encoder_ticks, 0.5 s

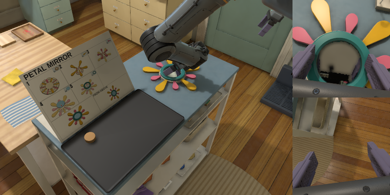R joints 5 60 -26 101 -58 -19 -130, 404 -341 135, 22 29 -93, 74 -67 -3, 94. L joints 25 38 -90 95 33 -68 -99, 405 211 42, 57 25 -78, 40 -92 0, 94. Torso joints 662. Base. Camera -431 747 813, 64 -30 -71, -42 -91 0
2102,2728,1754,3199,1384,1832,564,94,2328,2485,1020,3131,2420,1269,926,94,662,0,0,2048

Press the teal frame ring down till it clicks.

2101,2730,1755,3201,1383,1833,565,94,2385,2546,946,3262,2490,1197,895,94,661,0,0,2048
